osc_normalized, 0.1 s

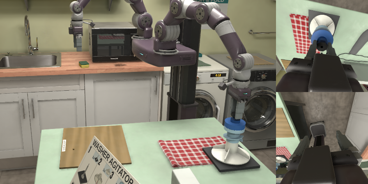R 458 -166 357, 0 -1 -100, 0 -100 1, 94. L -70 653 220, 0 0 -100, 13 99 0, 36. Base. Camera 734 1714 761, -31 -89 -34, -95 32 2

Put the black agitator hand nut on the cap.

[0.000, 0.000, 0.000, 0.000, 0.000, 0.000, -1.00, 0.001, -0.003, -0.001, -0.003, 0.004, -0.334, 0.44, 0.000, 0.000, 0.000]
